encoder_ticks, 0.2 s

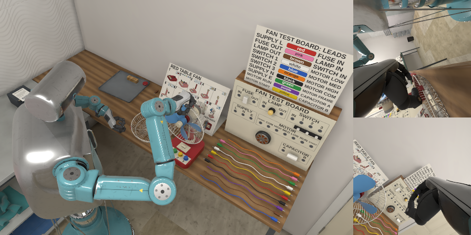R joints 87 27 -46 113 41 -90 32, 549 -87 469, 52 1 -85, 76 45 47, 0, tips 18 40 106, 20 51 108, 6 43 71. L joints -39 46 14 118 114 -39 -155, 335 299 61, 85 -15 -50, 18 98 0, 14, tips 17 -26 107, 17 -67 108, 6 -43 74. Torso joints 349. Base. Camera 174 -850 1281, 27 65 -71, 93 -36 2
3043,2356,1520,3333,2513,1026,2410,0,18,40,106,20,51,108,6,43,71,1608,2567,2208,3391,3345,1606,286,14,17,-26,107,17,-67,108,6,-43,74,349,0,0,2048

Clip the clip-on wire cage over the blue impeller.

3043,2356,1520,3333,2513,1027,2410,0,18,42,106,20,49,107,6,43,69,1621,2570,2197,3385,3341,1609,291,14,17,-26,107,18,-68,108,6,-43,74,349,0,0,2048
